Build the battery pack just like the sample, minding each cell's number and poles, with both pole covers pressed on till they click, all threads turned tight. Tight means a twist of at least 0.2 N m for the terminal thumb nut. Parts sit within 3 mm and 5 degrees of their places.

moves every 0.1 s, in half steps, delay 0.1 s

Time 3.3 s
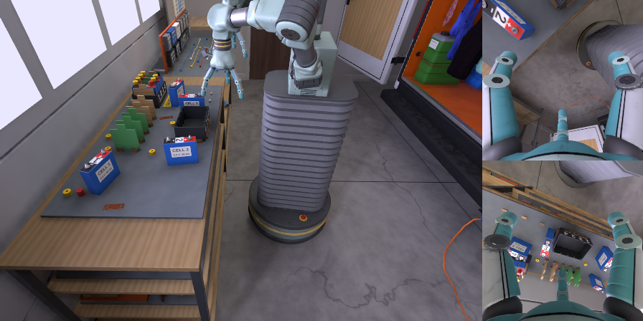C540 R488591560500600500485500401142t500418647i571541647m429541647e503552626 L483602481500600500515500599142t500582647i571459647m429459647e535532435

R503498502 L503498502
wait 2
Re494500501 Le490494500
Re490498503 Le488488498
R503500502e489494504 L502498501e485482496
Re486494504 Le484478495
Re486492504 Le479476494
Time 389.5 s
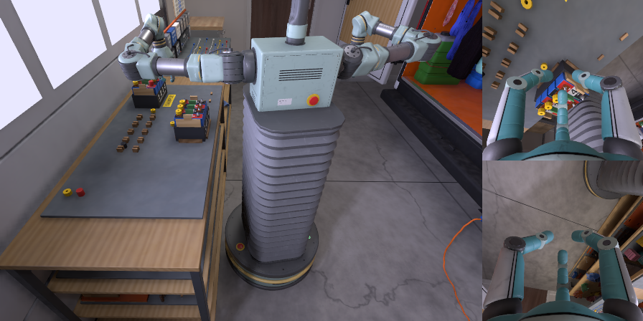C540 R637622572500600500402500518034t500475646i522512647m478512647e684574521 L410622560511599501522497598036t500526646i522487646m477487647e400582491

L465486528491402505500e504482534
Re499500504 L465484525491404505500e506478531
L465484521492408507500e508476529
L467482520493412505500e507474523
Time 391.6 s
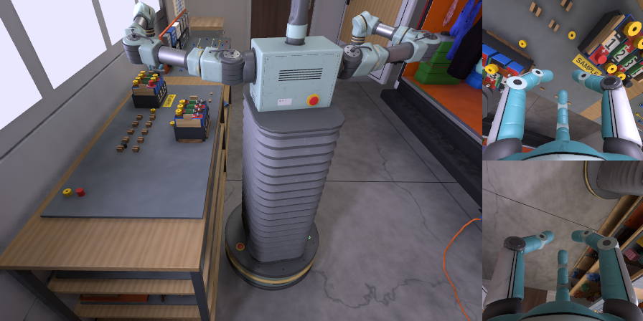C540 R637622572500600500402500518034t500475646i522512647m478512647e684574521 L393615569500600500408500538036t500526646i522487646m477487647e402572501

L482526496500428500500
L478532498500412500500
L476536499500402500500
L476536499500398500500
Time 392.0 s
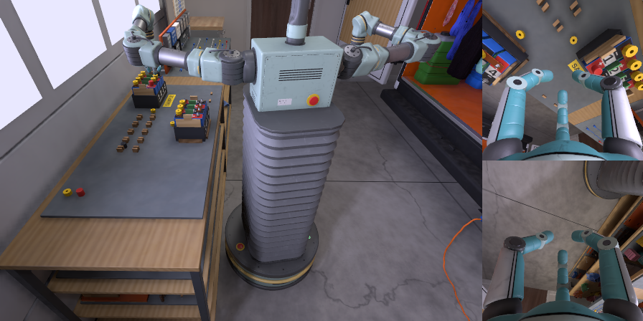C540 R637622572500600500402500518034t500475646i522512647m478512647e684574521 L390619569500600500400500496036t500526646i522487646m477487647e402575501

L476536499500398500500
L476536499500398500500
L476538499500396500500
L474540497500396500500
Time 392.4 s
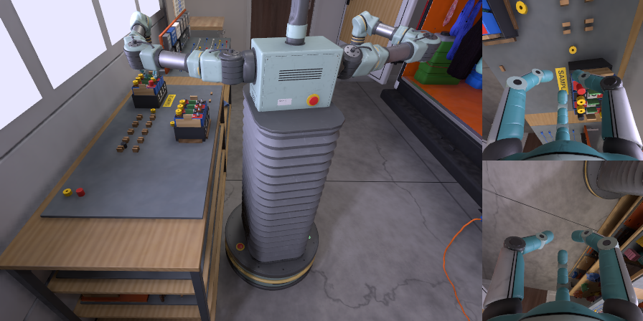C540 R637622572500600500402500518034t500475646i522512647m478512647e684574521 L386625569500600500413500450036t500526646i522487646m477487647e402579502

L475546496500396500500
L475554496502398501500
L476570499502398501500
L476586499502398501500
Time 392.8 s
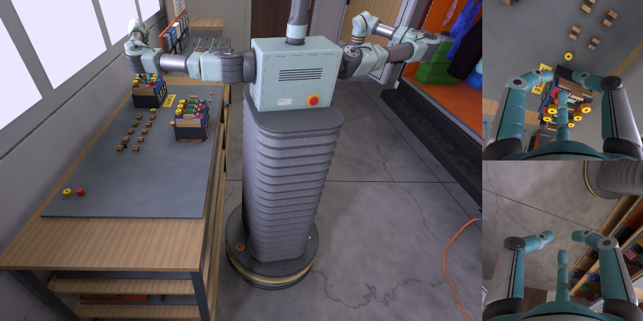C540 R637622572500600500402500518034t500475646i522512647m478512647e684574521 L382633569500600500454500411036t500526646i522487646m477487647e402584502

L478608498500408500500
L481624498500422500500
L488622498500446500500
L492606497500466500500
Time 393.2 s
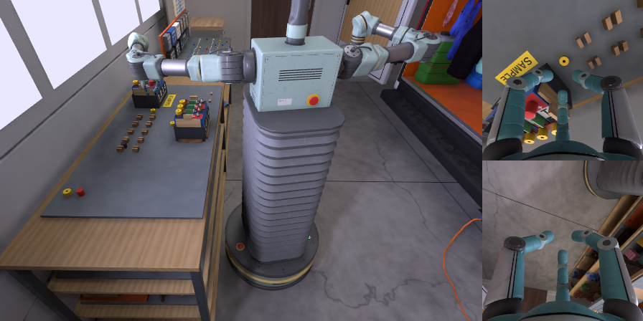C540 R637622572500600500402500518034t500475646i522512647m478512647e684575521 L379650569500600499500499400036t500526646i522487646m477487647e404593504

L498574496
L501544496
L502520497502498501500
L501508498
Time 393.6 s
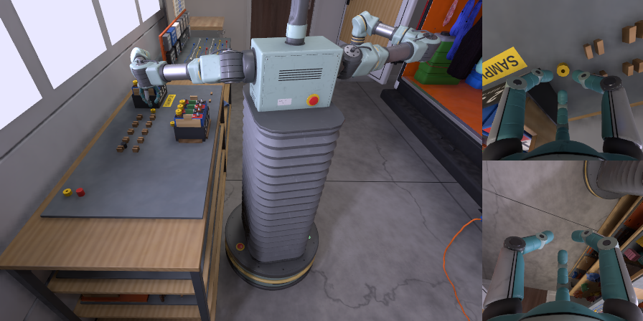C540 R637622572500600500402500518034t500475646i522512647m478512647e684575521 L378663569500600499511499401036t500526646i522487646m477487647e405598504

L501502498
hold
hold
hold
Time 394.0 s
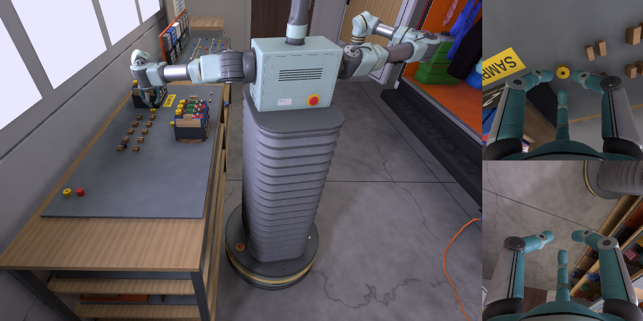C540 R637622572500600500402500518034t500475646i522512647m478512647e684575521 L378663569500600500511500401036t500526646i522487646m477487647e405598504

hold
hold
L502496497
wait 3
L501516496
L501534496
L501548496
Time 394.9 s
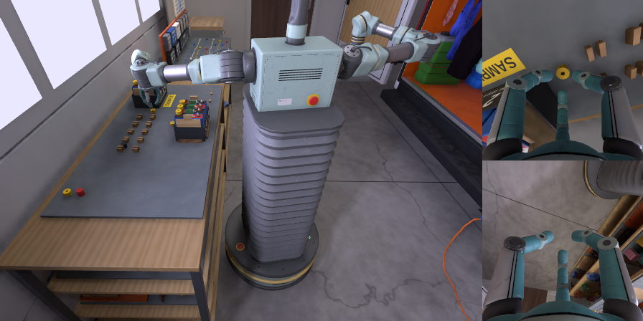C540 R637622572500600500402500518034t500475646i522512647m478512647e684574521 L378665569500600500511500401036t500526646i522487646m477487647e405599504

L501548498
L501534498
hold
hold
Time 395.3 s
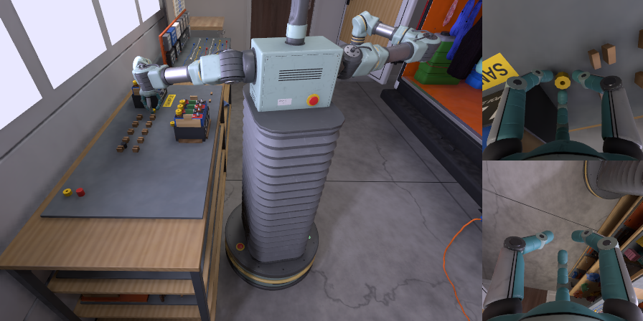C540 R637622572500600500402500518034t500475646i522512647m478512647e684575521 L378672569500600500511500401036t500526646i522487646m477487647e406602505

hold
hold
Lt500496500i496503500m504502500
hold
Lt500496500m504502500
